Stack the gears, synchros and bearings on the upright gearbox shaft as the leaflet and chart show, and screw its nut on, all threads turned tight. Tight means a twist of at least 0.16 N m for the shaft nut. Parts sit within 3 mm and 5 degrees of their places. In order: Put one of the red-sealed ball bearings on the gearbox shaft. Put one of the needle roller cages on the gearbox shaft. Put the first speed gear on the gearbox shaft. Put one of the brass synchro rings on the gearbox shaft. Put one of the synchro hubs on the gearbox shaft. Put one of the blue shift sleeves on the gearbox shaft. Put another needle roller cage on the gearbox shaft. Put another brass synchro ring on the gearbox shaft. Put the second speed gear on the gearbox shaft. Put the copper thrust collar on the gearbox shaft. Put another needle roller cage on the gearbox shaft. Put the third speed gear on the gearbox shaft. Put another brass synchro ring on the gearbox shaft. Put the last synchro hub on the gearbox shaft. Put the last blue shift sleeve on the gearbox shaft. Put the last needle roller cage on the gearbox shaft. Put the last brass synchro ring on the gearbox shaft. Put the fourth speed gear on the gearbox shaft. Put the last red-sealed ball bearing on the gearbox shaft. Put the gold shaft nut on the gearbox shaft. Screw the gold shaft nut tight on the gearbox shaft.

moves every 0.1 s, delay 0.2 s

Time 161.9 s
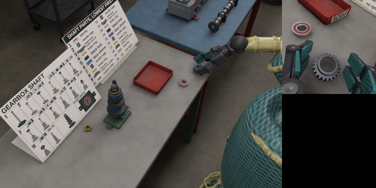C551 R577797542424564498497500600076e740758533

R499500499
hold
R499494499
R499485499
R494472496
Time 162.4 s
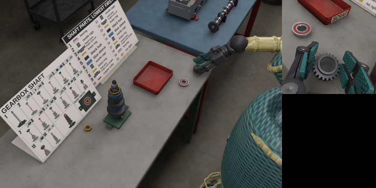C551 R577797542423564498497500600055e740758533

R488462490
R478461483
R469466478500501500500
R465471475500502500500
R465472473
